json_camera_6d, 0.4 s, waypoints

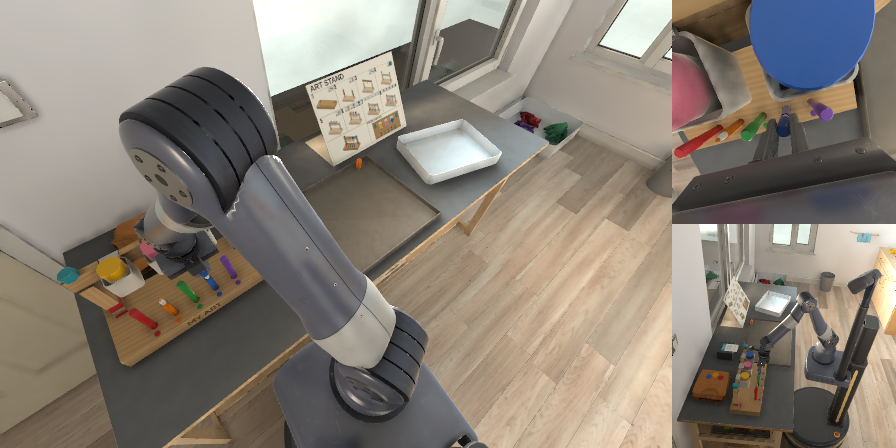R -328 111 710, -11 48 87, 78 -50 38, 18. Base. Camera 784, 0 -60 -80
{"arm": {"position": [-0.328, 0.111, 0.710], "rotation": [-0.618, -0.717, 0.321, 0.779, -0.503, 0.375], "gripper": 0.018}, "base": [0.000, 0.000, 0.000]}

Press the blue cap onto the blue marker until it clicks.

{"arm": {"position": [-0.328, 0.117, 0.718], "rotation": [-0.619, -0.718, 0.318, 0.779, -0.506, 0.371], "gripper": 0.009}, "base": [0.000, 0.000, 0.000]}
